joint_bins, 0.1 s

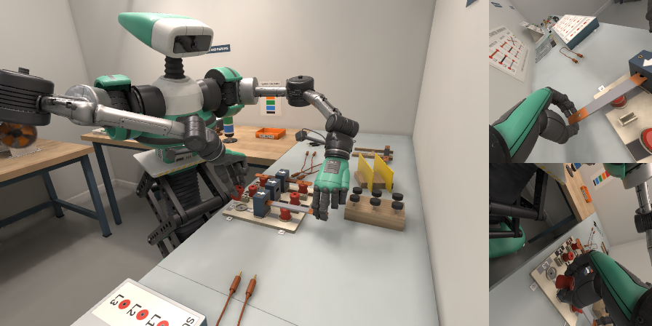R joints 123 48 -122 121 -52 38 99, 400 -33 887, 29 17 -94, -53 85 -1, 23, tips 14 27 124, 24 64 126, 7 66 125, -10 43 56, -22 42 51. L joints 101 33 -102 72 118 -49 -42, 613 69 856, 1 0 -100, -34 94 0, 16, tips 15 -32 124, 24 -62 125, 6 -62 125, -10 -43 56, -22 -41 51. Torso joints 200. Base. Camera 920 -438 1216, -71 60 -36, 66 75 -6

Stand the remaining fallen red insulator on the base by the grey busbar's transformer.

116 133 138 128 132 133 96 22 128 128 128 128 128 128 128 128 128 128 128 128 128 128 128 128 128 128 128 128 128 128 2 128 128 128 128 128 128 128 128 128 128 128 128 128 128 128 128 128 128 128
